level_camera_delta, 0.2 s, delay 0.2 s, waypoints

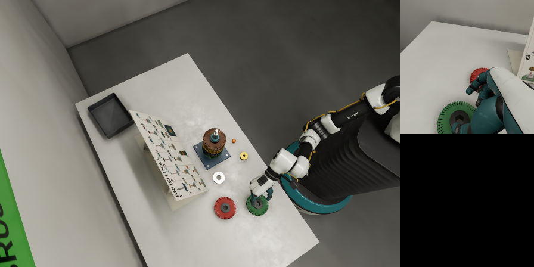R 286 1047 102, 17 87 -47, -94 0 -35, 36, tips 15 12 124, 15 81 125, 6 44 70, -10 40 61, -22 40 55. Base. Camera 1145, 2 93 37, 100 -2 0

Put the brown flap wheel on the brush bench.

R471405525500501500499t500501500i500500500m500499503r500499503l501500503 B500500500
